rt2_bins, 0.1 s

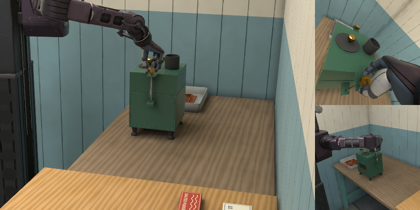R 472 -256 276, 0 0 -100, 74 68 0, 23, tips 12 20 104, 20 55 105, 5 57 105, -9 36 47, -18 35 43. Base. Camera 513 -1968 683, -1 95 -30, 100 2 3

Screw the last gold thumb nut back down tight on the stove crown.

0 128 128 127 128 128 128 228 128 128 128 128 128 128 128 128 128 128 128 128 128 128 128 128 128 128
